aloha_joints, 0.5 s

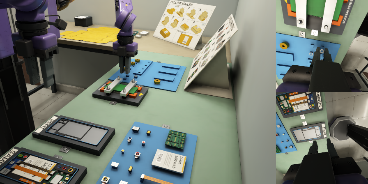R joints 146 71 42 131 74 101 -69, 380 -268 157, 0 0 -100, -100 0 0, 33. L joints 124 31 42 112 -52 -65 -11, 453 146 44, 0 0 -100, -100 1 0, 15. Torso joints 699. Base. Camera 785 -702 411, -27 85 -46, 95 32 4
[2.167, 0.549, 0.729, 1.955, -0.910, -1.126, -0.194, 0.16, 2.544, 1.236, 0.730, 2.285, 1.297, 1.771, -1.213, 0.35, 0.699, 0.000, 0.000, 0.000]

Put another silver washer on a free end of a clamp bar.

[2.076, 0.230, 0.900, 1.620, -0.686, -1.258, -0.148, 0.00, 2.547, 1.236, 0.732, 2.286, 1.298, 1.774, -1.213, 0.35, 0.698, 0.000, 0.000, 0.000]
